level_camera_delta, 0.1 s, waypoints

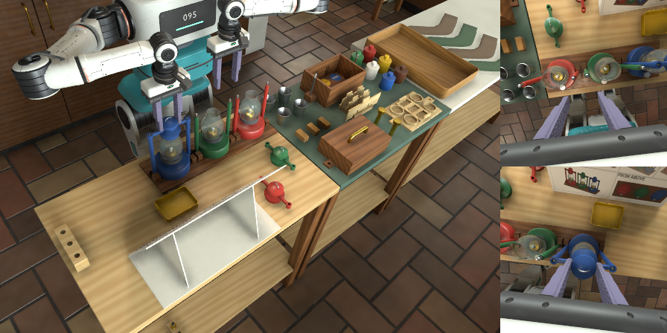R -159 854 881, 0 100 0, -78 0 -63, 51. L 3 832 1073, 0 100 0, -77 0 -63, 62. Base. Camera 1059, 8 76 65, 100 -10 0

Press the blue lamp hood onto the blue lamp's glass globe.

R500499500500501500494 L500500499500500499500 B500500500
